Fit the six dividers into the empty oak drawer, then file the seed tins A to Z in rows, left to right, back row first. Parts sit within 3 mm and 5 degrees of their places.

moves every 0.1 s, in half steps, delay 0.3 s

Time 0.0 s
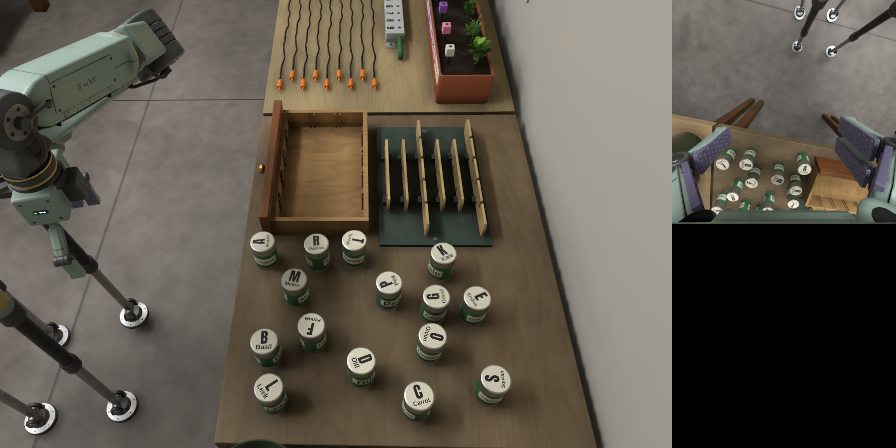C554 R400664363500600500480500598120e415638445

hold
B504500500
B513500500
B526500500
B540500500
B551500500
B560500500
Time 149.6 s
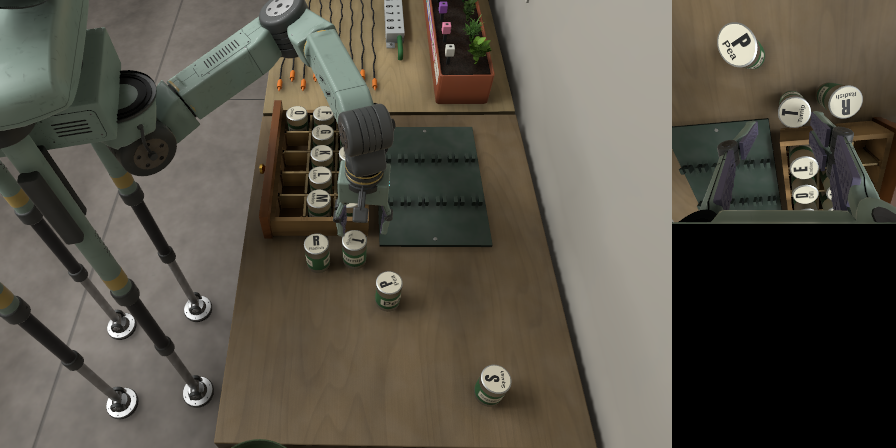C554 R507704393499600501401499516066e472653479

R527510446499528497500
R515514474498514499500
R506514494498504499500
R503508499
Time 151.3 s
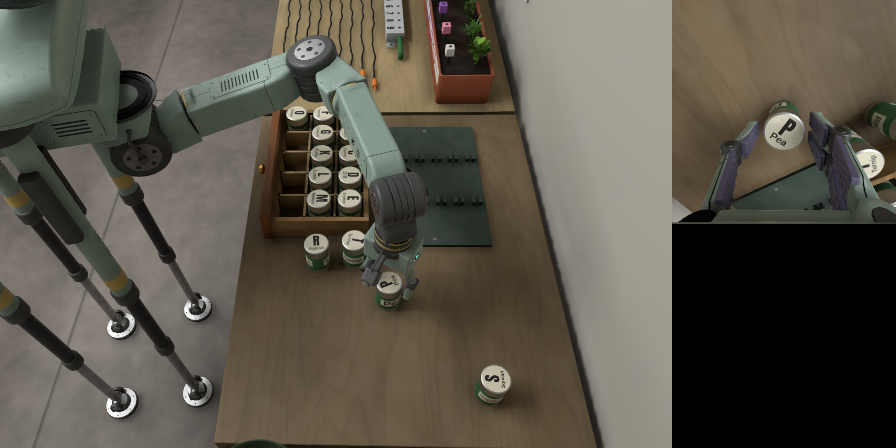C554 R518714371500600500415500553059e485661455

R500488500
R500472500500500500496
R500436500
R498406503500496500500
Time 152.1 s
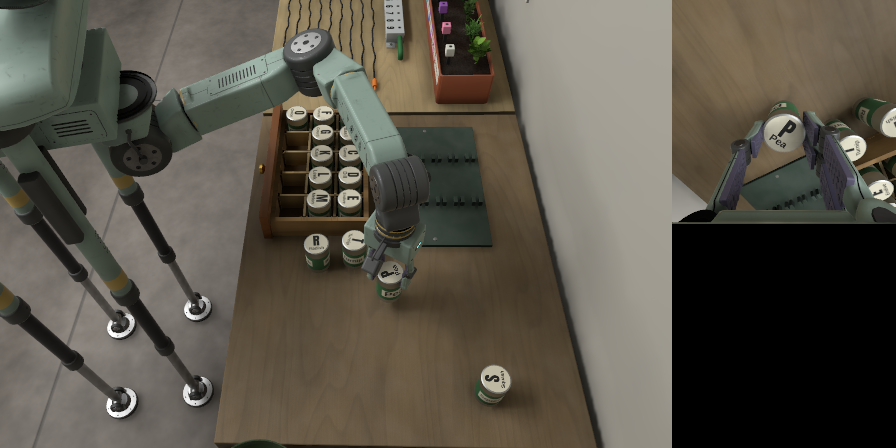C554 R518703371500600500415500552046e484655454

R440494620499402502500
R434500626501396503500
R433502628501394503500
R434502626501394503500e394480604
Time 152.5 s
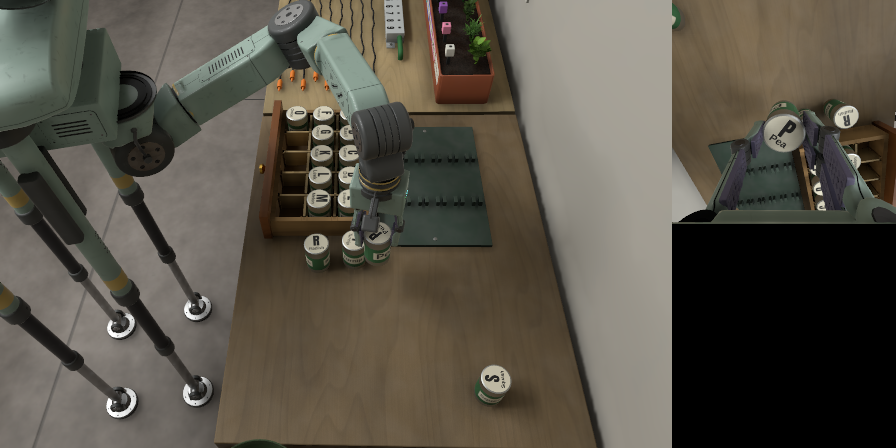C554 R511691385501600500401501514046e477648467

R435500629501392503500e393506601
R437500625499394502500e383508591
R435502629499392502500e361498580
R433500628501392503500
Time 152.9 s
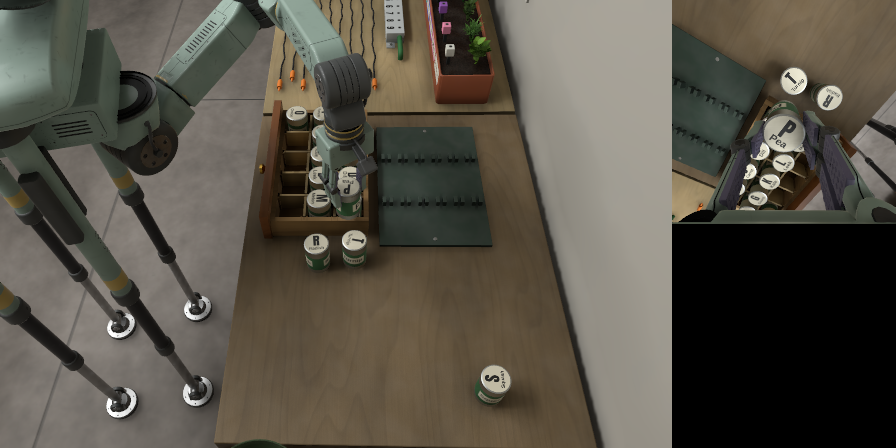C554 R497691411501600500418501442046e456643491

R434500626501392503500
R436500627501394503500
R442500612500406500500
R452502597500418500500
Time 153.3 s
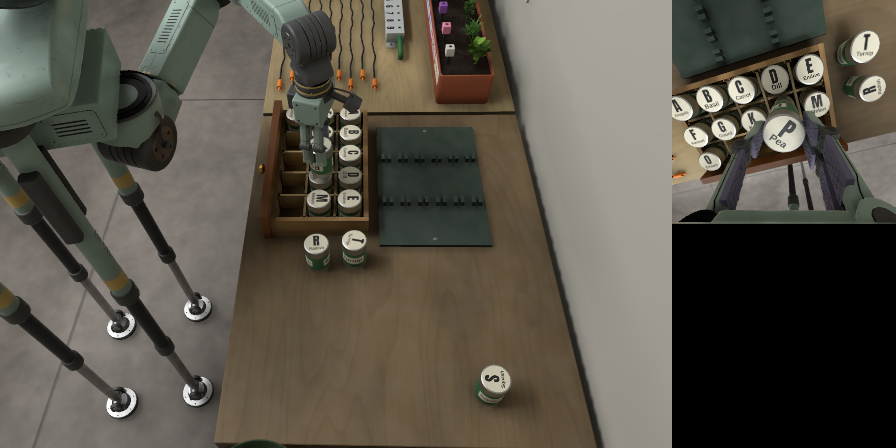C554 R484691437501600500480500402046e429643508

R468506565502446501500
R483510536501470503500
R495510513
R500508504
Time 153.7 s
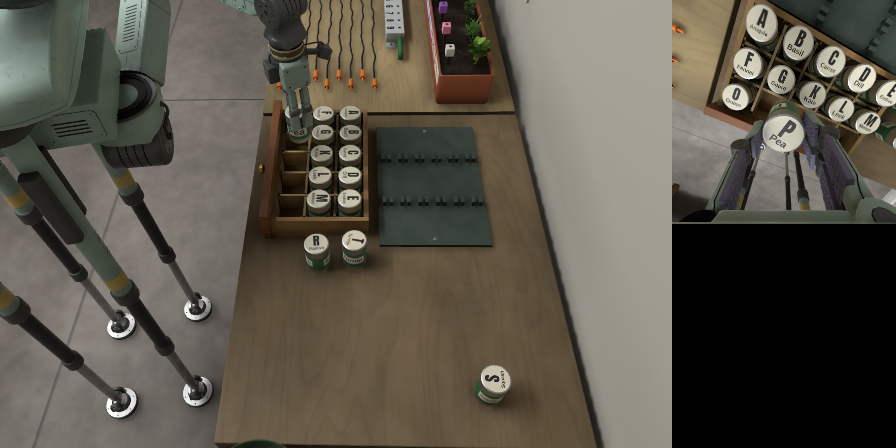C554 R472691461501600500547499412046e398641513

hold
hold
hold
R499504497
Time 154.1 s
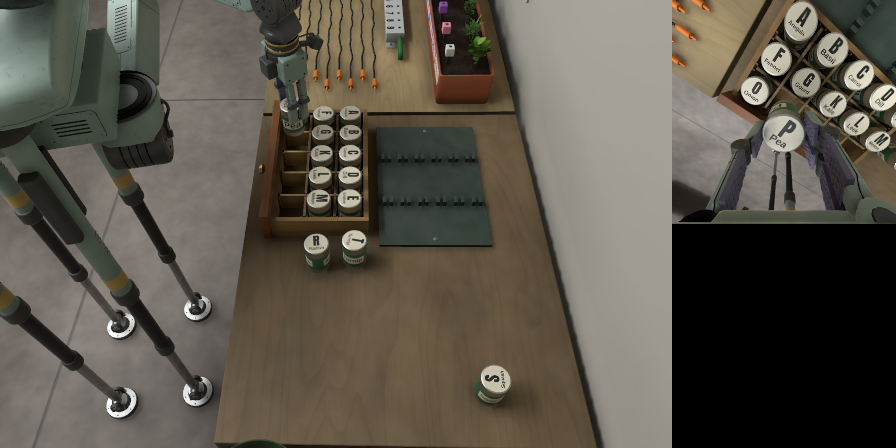C554 R469692465500600500558500419046e393641512

R499510497
R499528497
R500544500
R500558500
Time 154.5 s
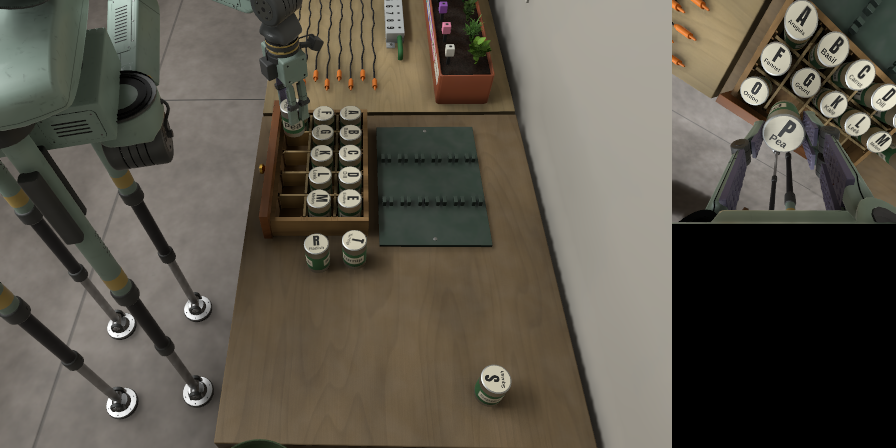C554 R469693465500600500558500418046e393642512

R500562500
R500560500
R500554500
R500534500
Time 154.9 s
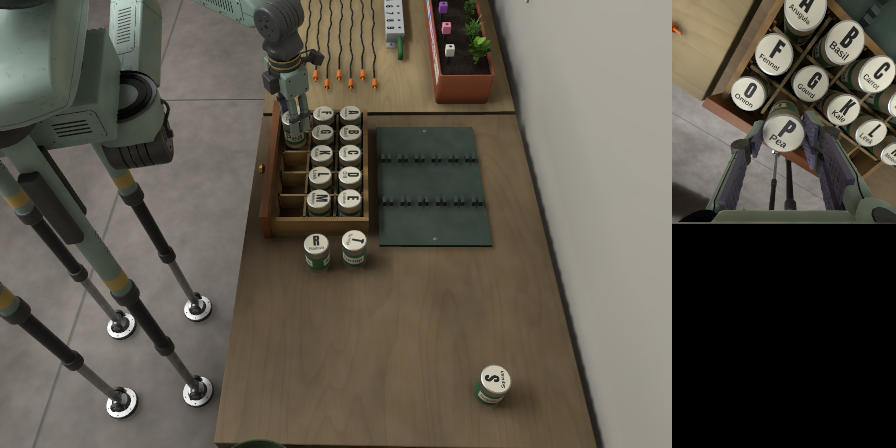C554 R469703465500600500558500419046e393644514

R500516500
R500506500
hold
hold
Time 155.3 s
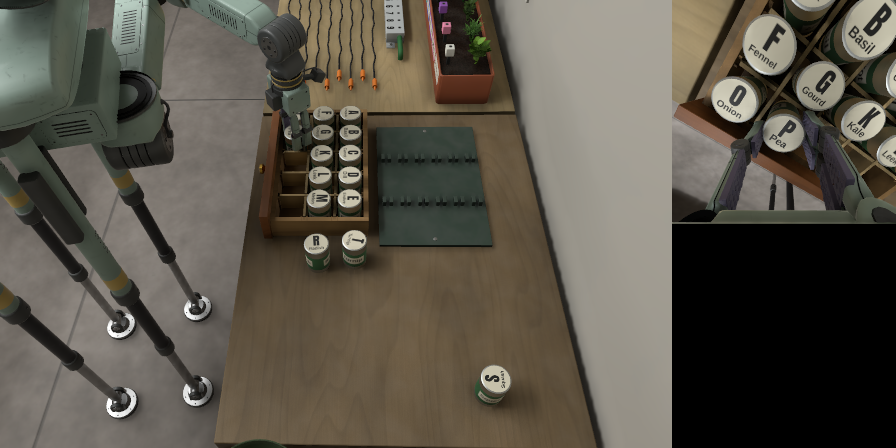C554 R469713465500600500558500418046e394648515

R500500500
hold
hold
hold
R500500500500500500510
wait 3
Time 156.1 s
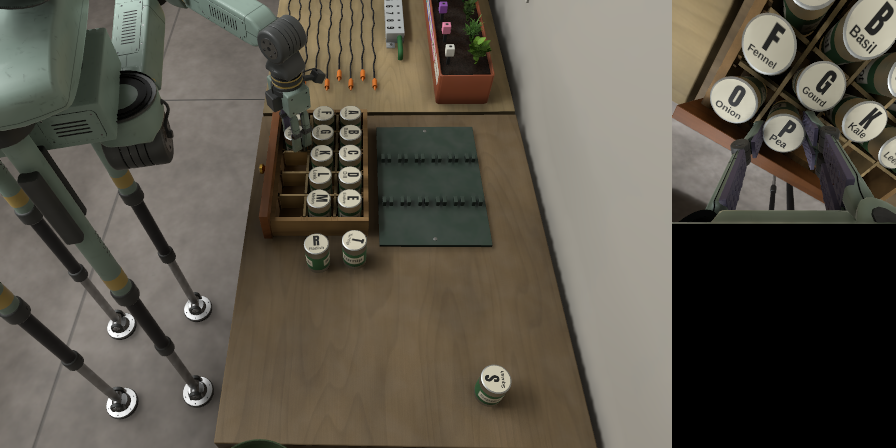C554 R469713465500600500558500418046e394648515

R500496500
R500488500
R500476500500502500500
R500460496500508500500
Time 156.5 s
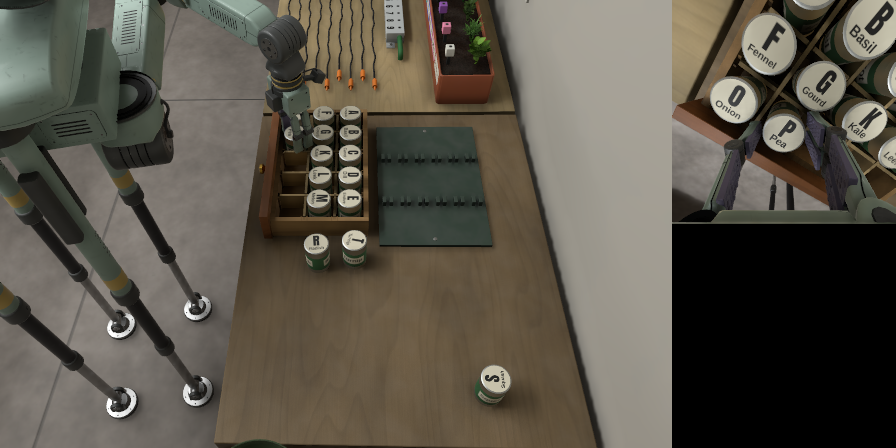C554 R469713465500600500558500418057e394648515

R501454487500522500500
R506466471500550500500
R508486458500574500509
R512498449500592500500
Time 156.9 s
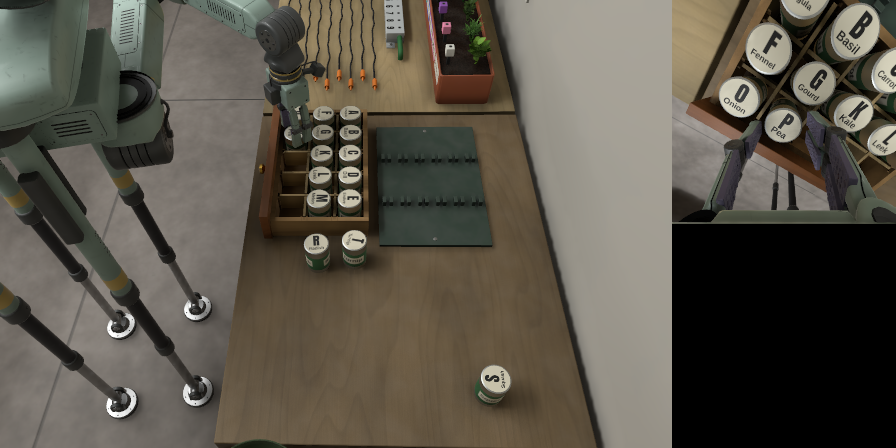C554 R469707464500600500554500416057e394647515

R512500444500602500500
R513500440500608500500
R511502439500608500500
R512502442500608500500
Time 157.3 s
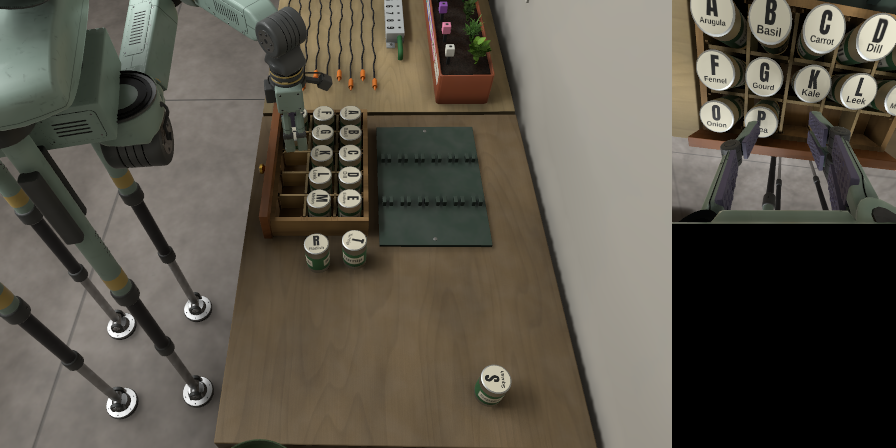C554 R471703456500600500503500400065e402649516

R512500442500608500500
R512500442500606500500e572506480
R511500439500608500500e569500478
R512500442498606499500e571514475
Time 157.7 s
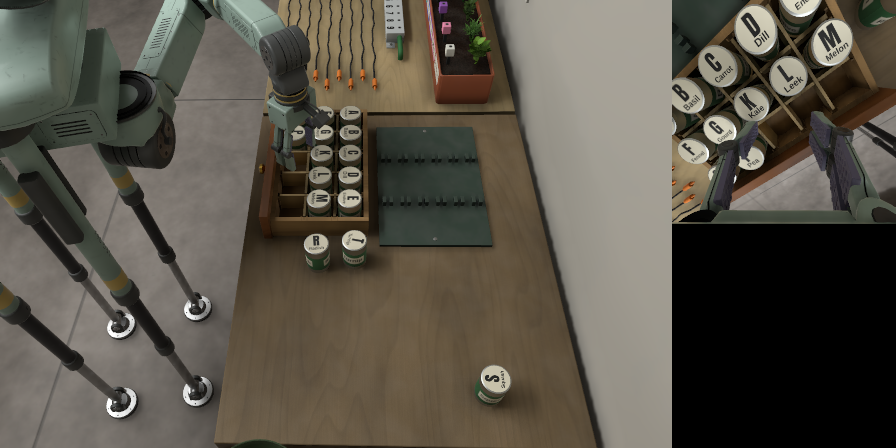C554 R474704443500600500431500427066e420656516

R513500440498606499500e563498472
R512500442500606500500e561492469
R510500441500608500500e569506462
R512500442500606500500e561500464
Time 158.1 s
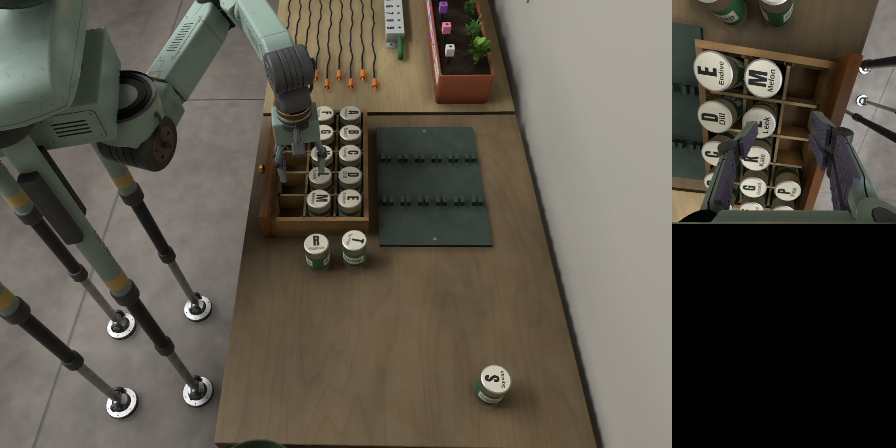C554 R476704431500600500400500496066e435659511

R513500443498606499500e557496459
R512500442498608499500e561510457
R511500439500608500500e557500455
R513500440500608500500e554498453
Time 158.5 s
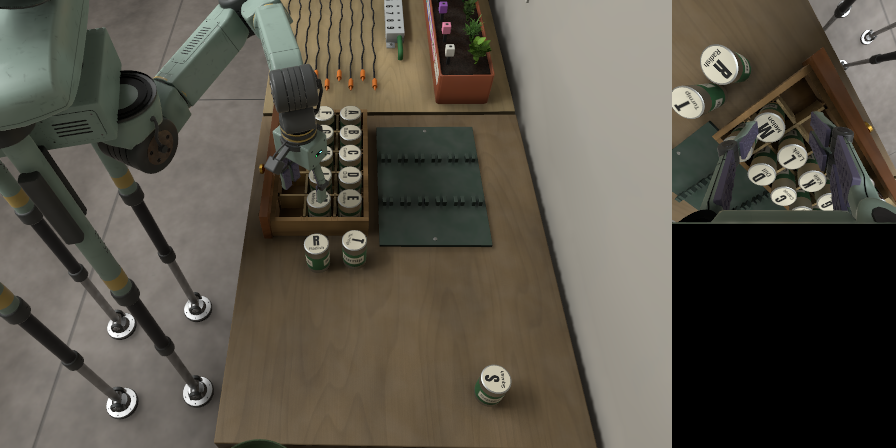C554 R479704418500600500426500567066e449658504

R512500442500606500500e551502454
R512500442500606500500e545492452
R510500443500602500500e542496453
R509500450498594499500e540514456
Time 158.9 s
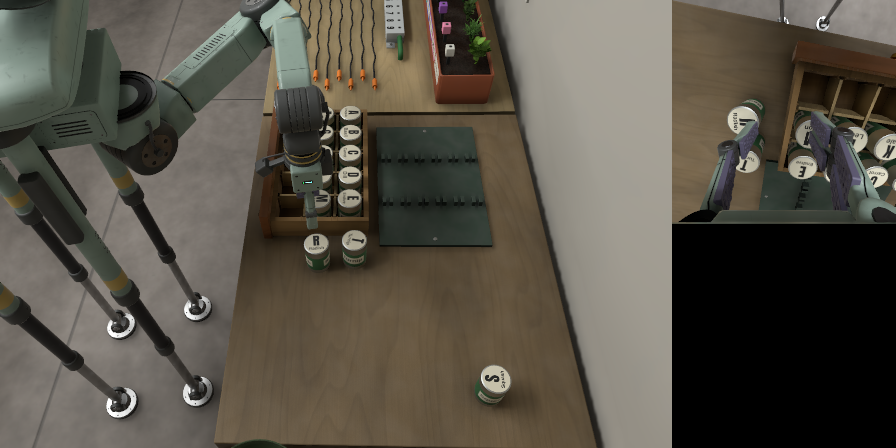C554 R481703407500600500485500599066e461658494

R507504460498576499500e535526465
R505510475500548500500e523520477
R501514487500524500500e512512488
R500512496
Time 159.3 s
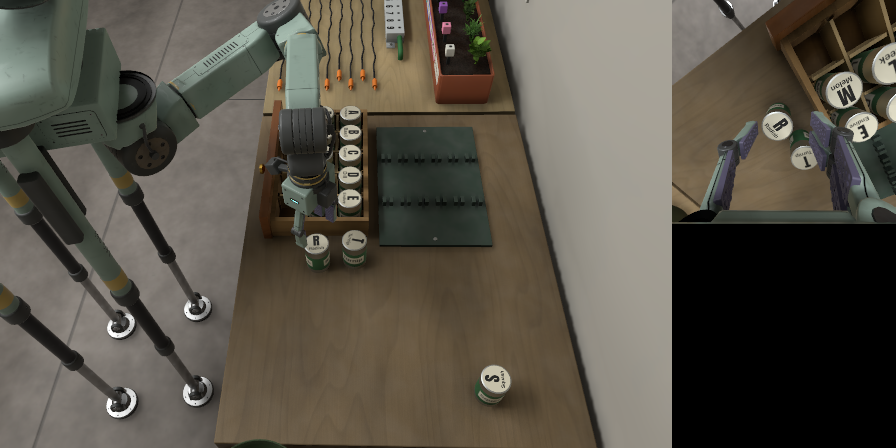C554 R483704395499600500560501580066e470658484

R500508500
hold
R500502500500500500500
hold
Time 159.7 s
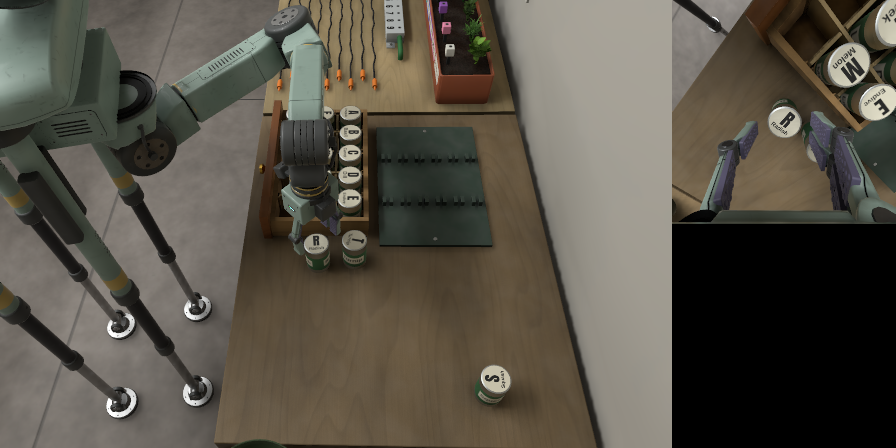C554 R484706392499600500572500569066e473661480

hold
R500498500500498500500
R500498500500496500500
R502500501500492500500
R502502501500488500500
R500506500500488500500
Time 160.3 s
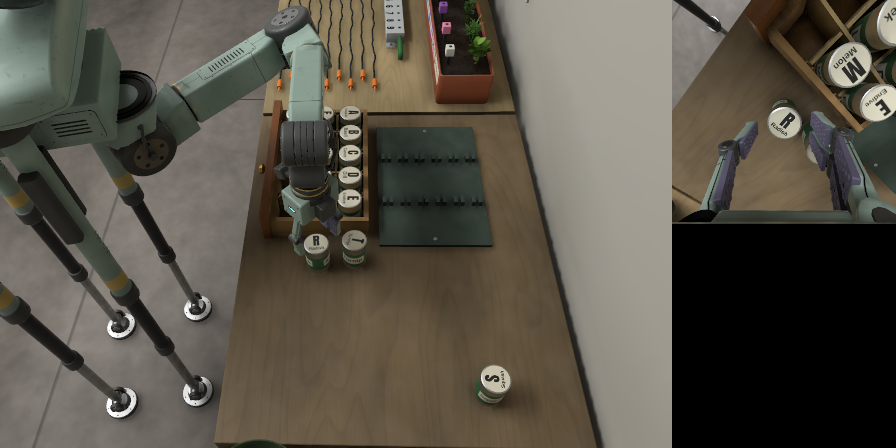C554 R484706392499600500572500569066e473662481

R500512500501488498500
R500520500501490498500
R500526500
R500530500
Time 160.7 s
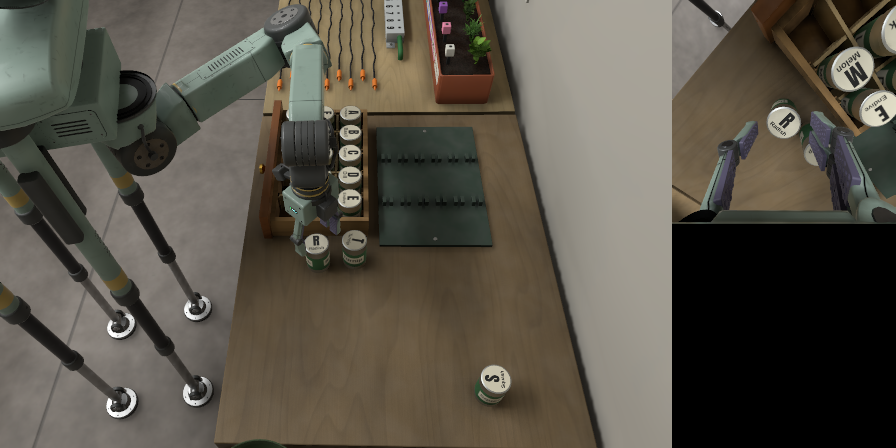C554 R484707392499600500567500574066e473661481

R500528500500500500478
R500518500
R500508500
hold
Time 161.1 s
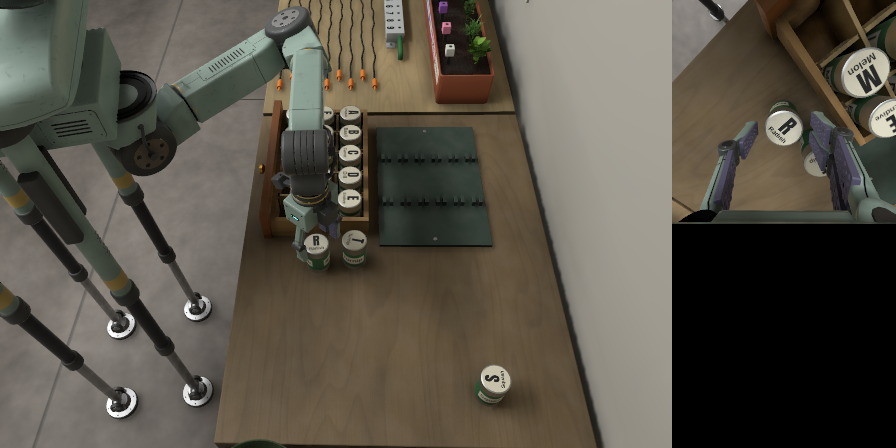C554 R484712392500600501564500577066e473663481

hold
hold
hold
R500500500500500500496
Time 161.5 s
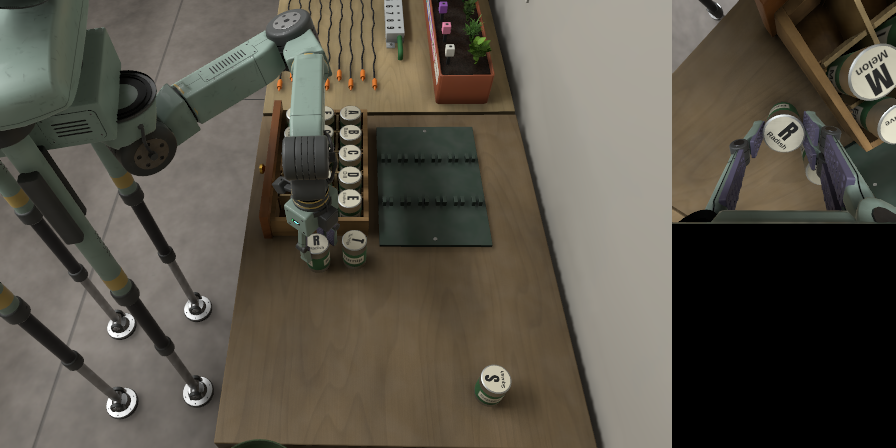C554 R484714392500600500564500577047e473664481

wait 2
R500490500
R500472500
R500436500500496500500
R500406504500488500500
R496398514500466500500
R494414526500442500500
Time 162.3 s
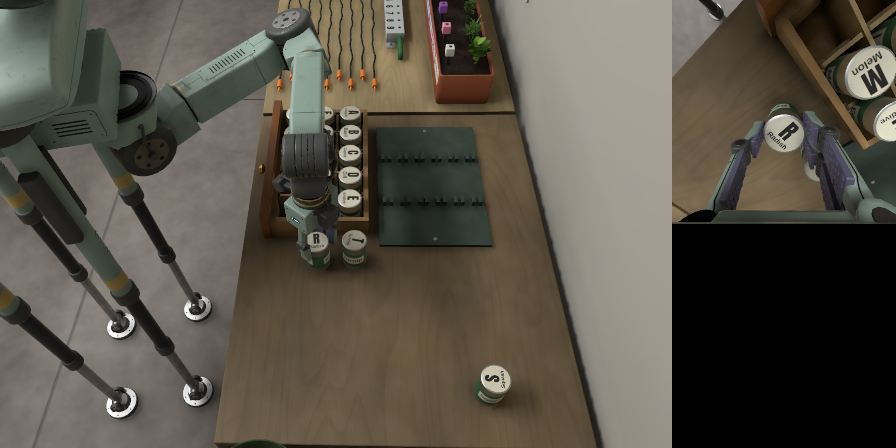C554 R484712392500600500564500577046e473663481

R490450536500420500500
R489478545500402500500e442450542
R487496548500394500500e434452544
R489500549500394500500e436462541
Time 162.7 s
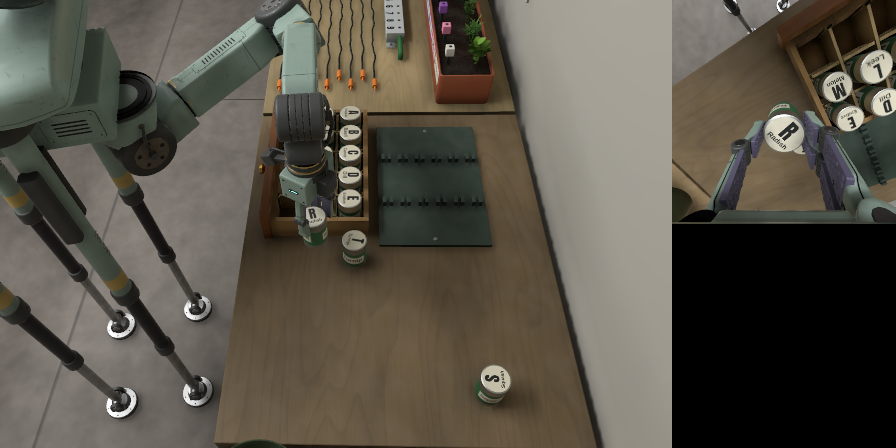C554 R483693395500600500544500590046e469652482

R488500547500394500500e451488539
R488500547499394502500e454496538
R488500547500394500500e460504536
R490498548500392500500e452496534
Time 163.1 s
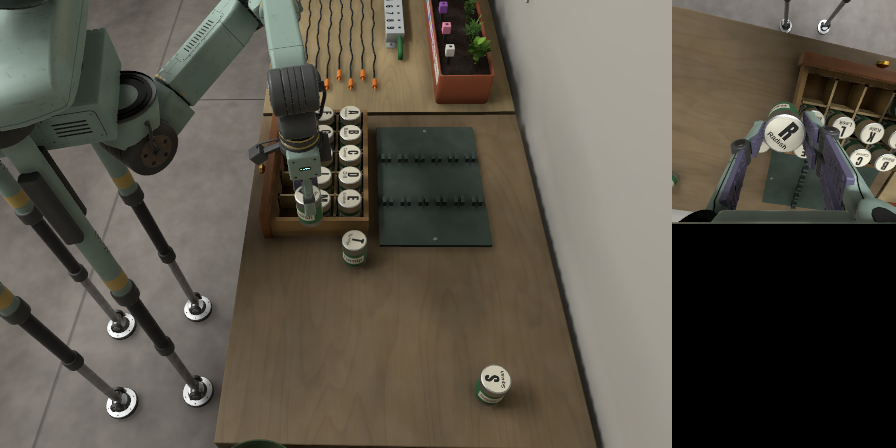C554 R481690405501600500473500596046e456642491

R488500547500394500500e454502533
R487500548500394500500e449498530
R487500548500392500500e452504530
R488500547500394500500e448498525
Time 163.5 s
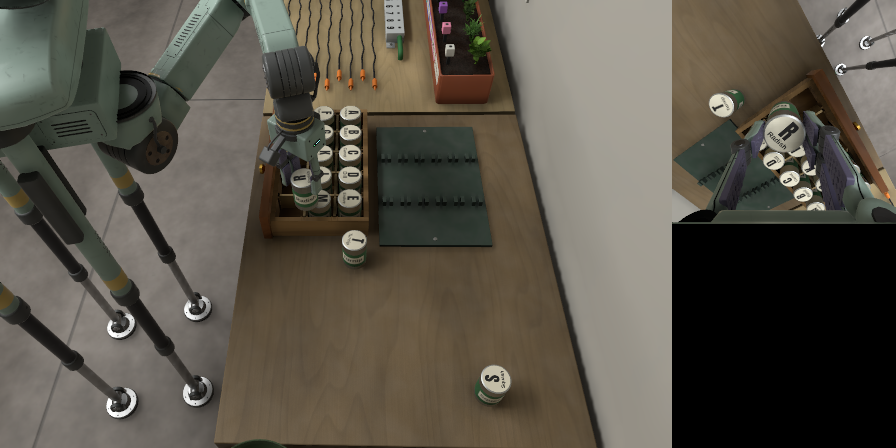C554 R479690413501600500419500558046e447642498

R488500547500392500500e450502526
R488498547500394500500e441490521
R487498548500392500500e446500521
R487500548502394501500e441492516
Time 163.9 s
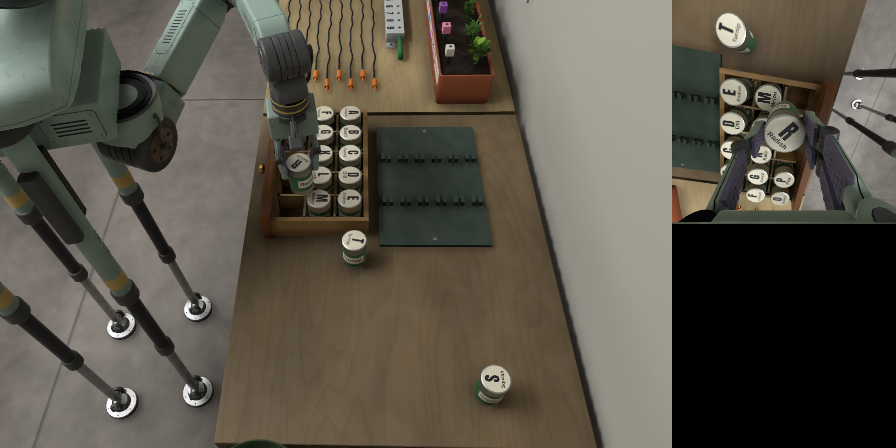C554 R476690425501600500403501475046e436642505

R490500548499392502500e448504518
R488500547500392500500e441494514
R488500547500392500500e447506515
R487500548502394501500e444496508
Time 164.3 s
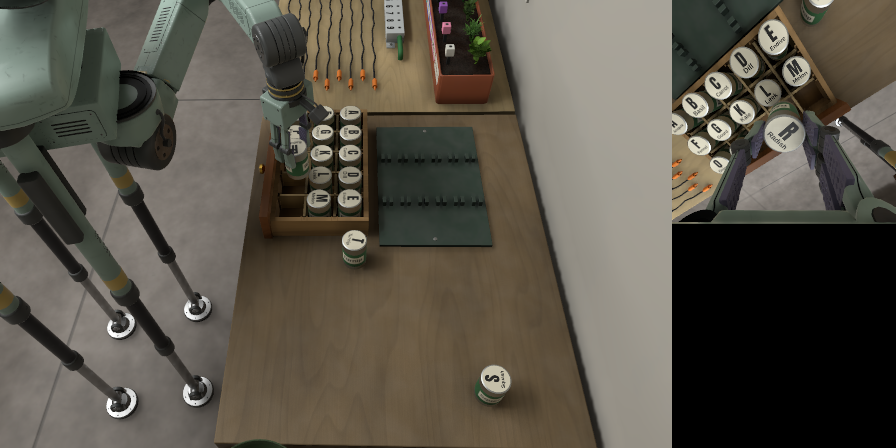C554 R473690434500600501447501415046e424642509

R491500543500404500500e454508510
R492500537500416500500e459504506
R494504522500446500500e473500502
R497508512502472501500e484494500
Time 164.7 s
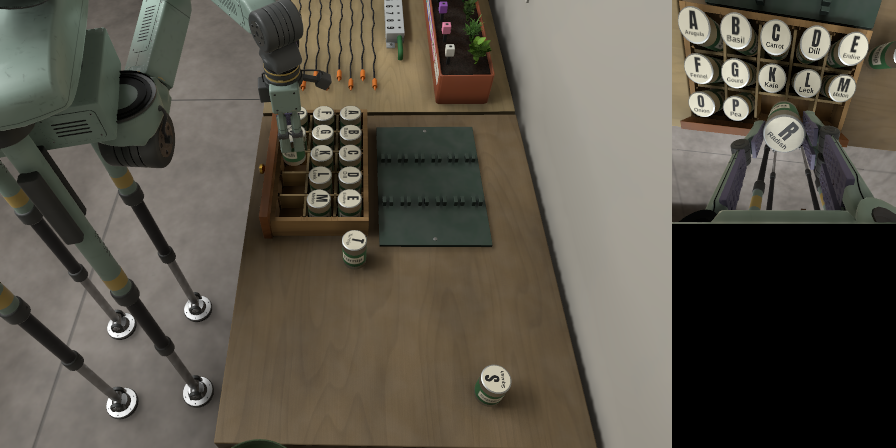C554 R471690443500600500511500401046e413642512

R499510506502488501500
R499508502
hold
hold
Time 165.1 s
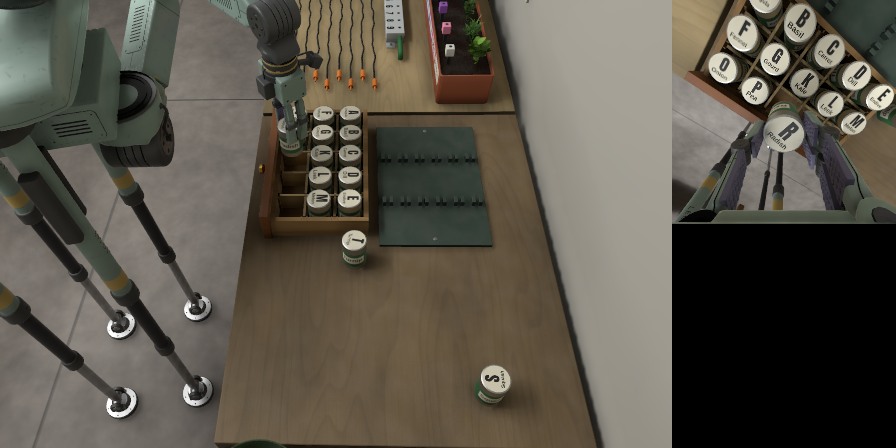C554 R470691449500600500558500419046e406642513

hold
R501504498498500499500
R501512498
R498528499498500499500
R498544499
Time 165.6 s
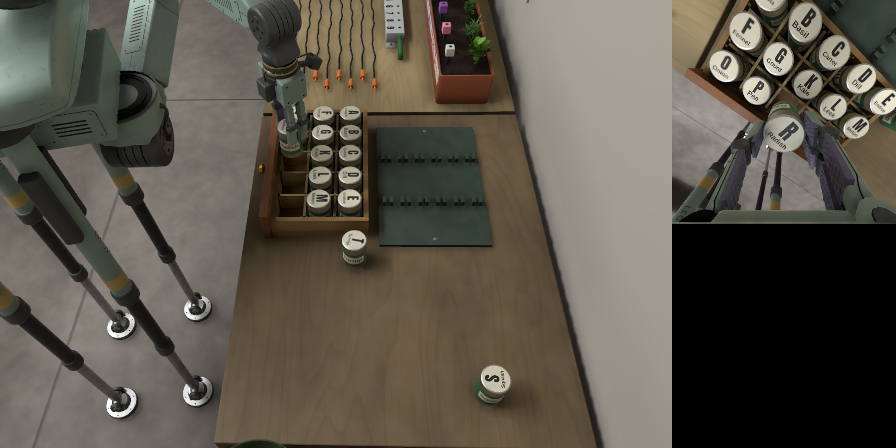C554 R469692450499600501561501421046e406642513

R499558502499500497500
R500562500
R500558500
R500552500
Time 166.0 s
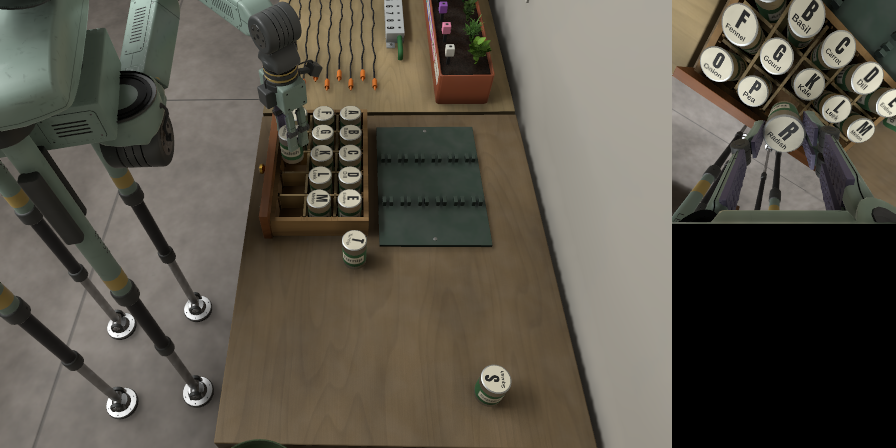C554 R469698450500600499561500421046e406645514

R500536500
R500518500
R500506500
hold
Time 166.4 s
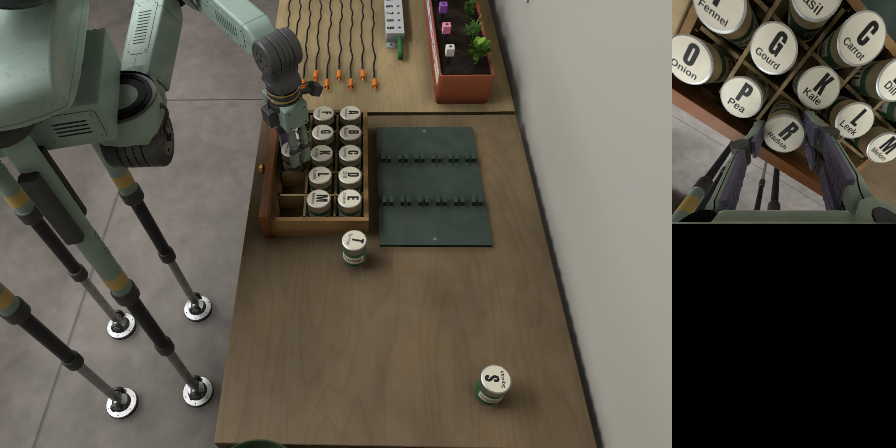C554 R469710450501600499561499421046e406649515

hold
R500500500
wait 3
R500500500500500500510
hold
hold
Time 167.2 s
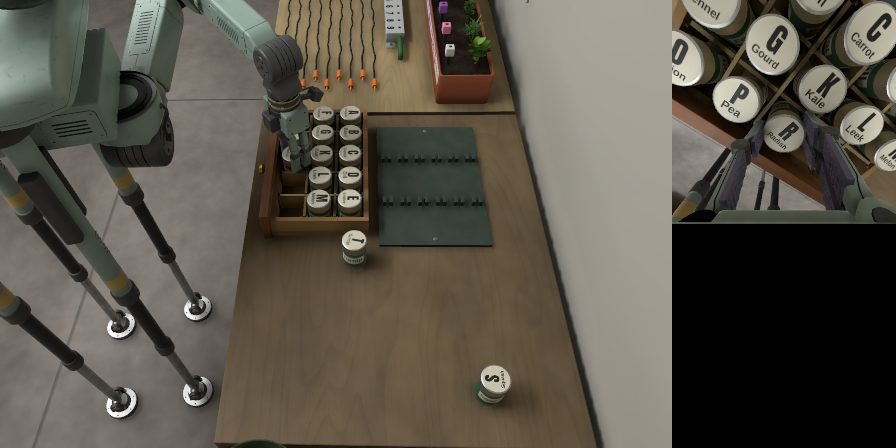C554 R469712450501600499561499421046e407650516

hold
R500498500
R500490500
R501476498500502500500
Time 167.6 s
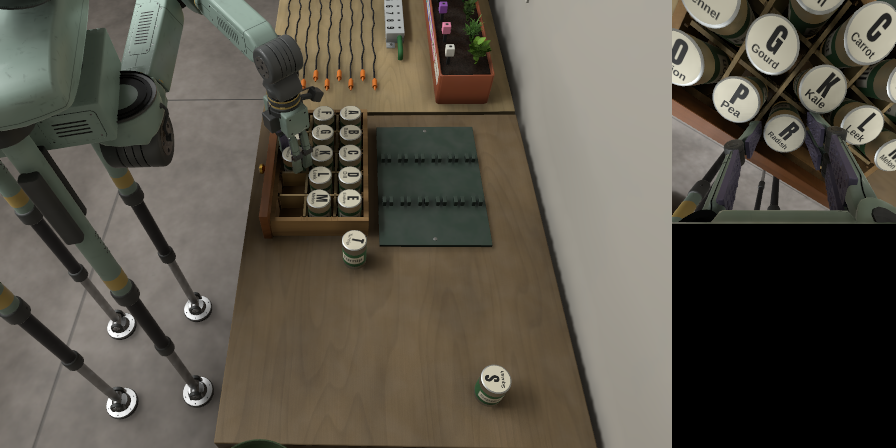C554 R469712450501600499561499421056e407650516

R503458495500506500500
R515454486500518500500
R537468466502540501500
R558486442502564501509
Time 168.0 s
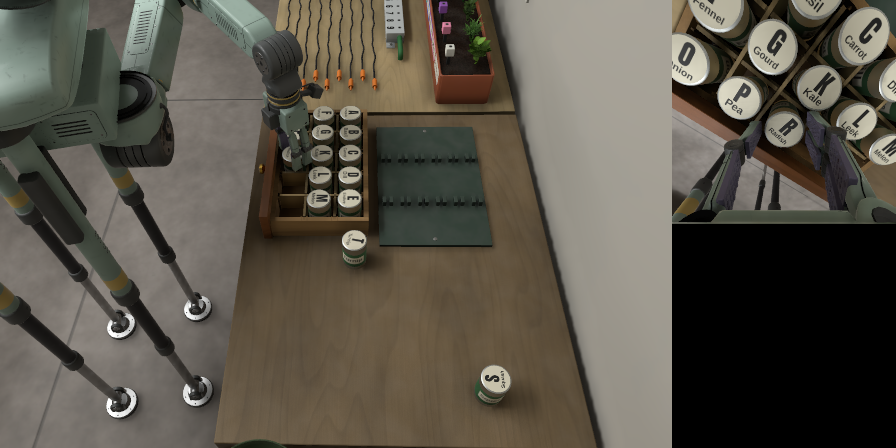C554 R470709450501600499560499420056e406649515

R577496422500584500500
R587500412500596500500
R593500406501602498500
R595500403501606498500
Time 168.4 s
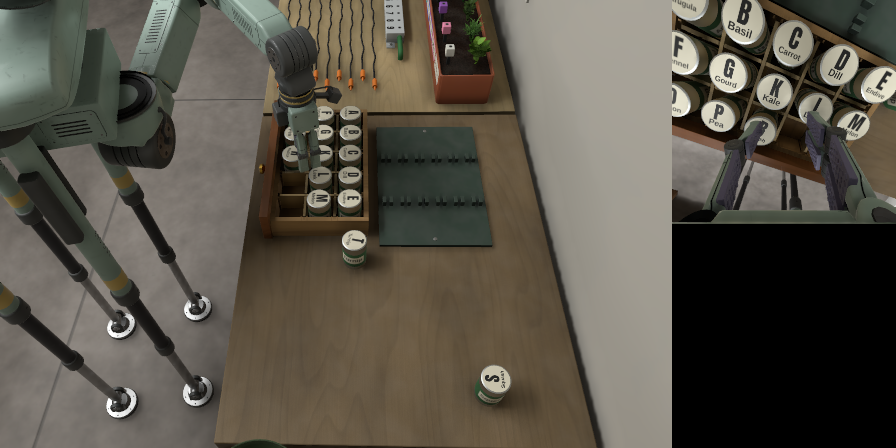C554 R478703441500600500529500404058e419647513

R593502406501604498500
R596500406499606497500
R595500407499604497500
R595500407499604497500
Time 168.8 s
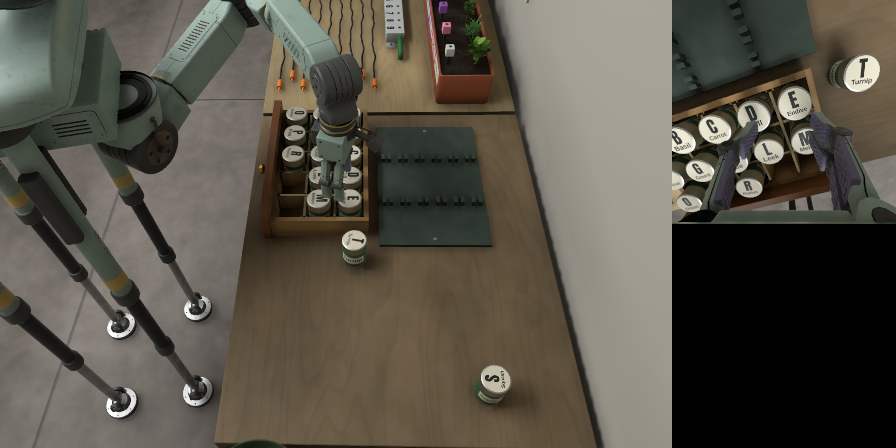C554 R498703421500600500457500410065e449651501

R594502405499604497500
R593502406499604497500
R596502406499606497500
R595502407499604497500
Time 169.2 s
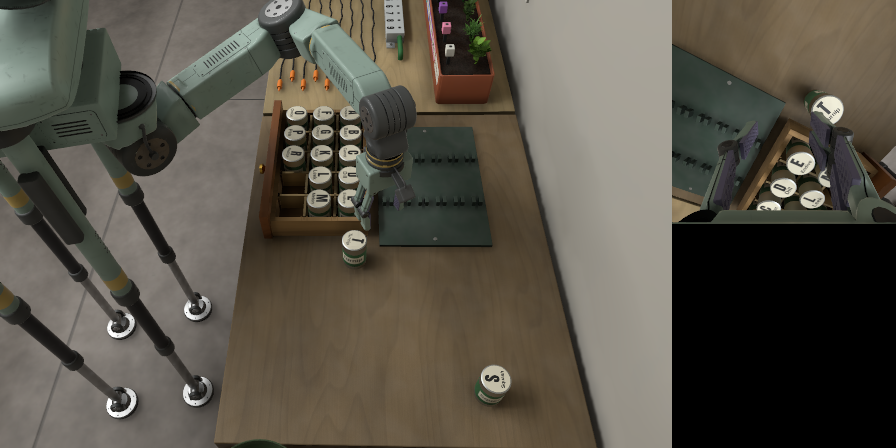C554 R517703402499600500407500463065e471656482

R595502407499604497500
R593500411499600497500
R585500420499592497500
R567500438500572496500
